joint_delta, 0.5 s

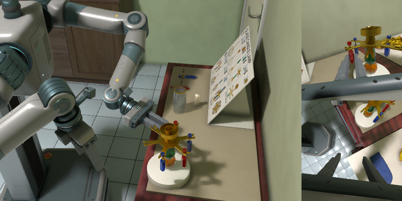R joints 116 95 -88 122 -73 103 -14, 387 -508 245, 14 15 -98, 71 -71 -1, 75. L joints 89 -11 -114 98 2 -76 112, 631 -300 142, 84 -49 -21, -51 -86 0, 17. Torso joints 640. Camera 592 -1168 988, -3 78 -63, 100 2 -2

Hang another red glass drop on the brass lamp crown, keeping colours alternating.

L489497498470492523499496
